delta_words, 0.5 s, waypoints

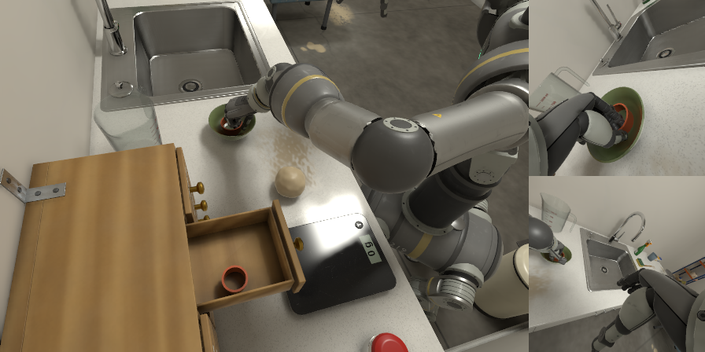R 231 314 665, 0 100 0, -87 0 50, 81, tips 13 -10 103, 18 89 104, 3 90 105, -11 90 102, -24 88 86. L -24 572 542, 0 100 0, 96 0 -28, 3, tips 13 -31 105, 20 -46 106, 6 -46 105, -8 -35 48, -18 -35 43. Camera 606, 6 83 56, 100 -7 0

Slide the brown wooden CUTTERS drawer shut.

R right 0 L right 10 up 65 near 17 tipleft 1 open 13t500505499i500492500m500493500r500502504l500501504
